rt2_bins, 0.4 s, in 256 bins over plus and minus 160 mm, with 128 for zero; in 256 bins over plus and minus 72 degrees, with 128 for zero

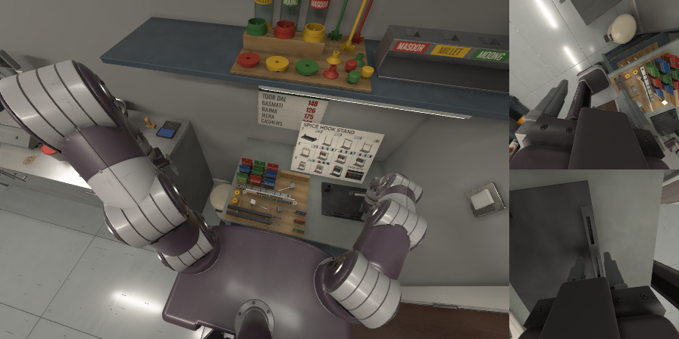R 445 -448 56, -19 -15 -97, -98 -6 20, 36. L 255 419 392, 0 1 -100, 76 -65 0, 94. Base. Camera 10 15 978, 52 13 -85, 24 -97 0

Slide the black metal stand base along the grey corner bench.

0 128 128 127 127 128 128 157 128 129 127 128 128 128 0 128 128 128
